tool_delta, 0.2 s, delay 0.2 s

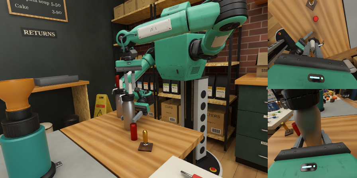R -42 269 682, -53 26 -81, -83 0 55, 60. L -24 109 663, 0 100 1, -100 0 -10, 17. Base. Camera 323, -1 18 98, 100 6 0

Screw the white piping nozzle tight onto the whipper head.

R500500499500500500489 L501501501500501614483 B500500500
